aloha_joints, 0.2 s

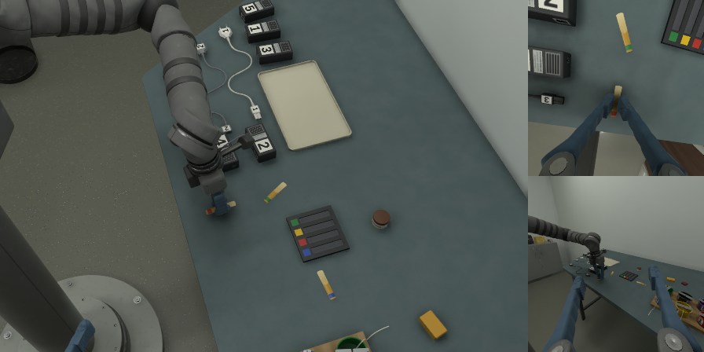R joints -11 35 28 125 -88 83 -87, 413 -258 267, 43 90 -7, 89 -42 17, 124. L joints 65 38 -82 111 -151 106 65, 487 140 30, 12 0 -99, 46 -89 5, 6. Camera 646 -488 1113, -6 55 -83, 99 11 0
[1.137, 0.668, -1.430, 1.929, -2.639, 1.852, 1.132, 0.05, -0.191, 0.619, 0.483, 2.173, -1.534, 1.446, -1.520, 1.00]

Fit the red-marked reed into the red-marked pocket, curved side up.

[1.154, 0.635, -1.405, 1.817, -2.652, 1.690, 1.115, 0.06, -0.191, 0.620, 0.484, 2.173, -1.534, 1.446, -1.521, 1.00]
